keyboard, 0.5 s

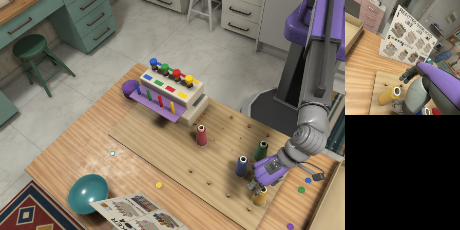R 197 893 324, 0 100 0, -94 1 -35, 49, tips 15 15 122, 24 79 123, 6 80 122, -9 31 78, -18 32 70. Base. Camera 1037, -9 81 58, 99 11 0

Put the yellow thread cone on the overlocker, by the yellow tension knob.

> f19 x1
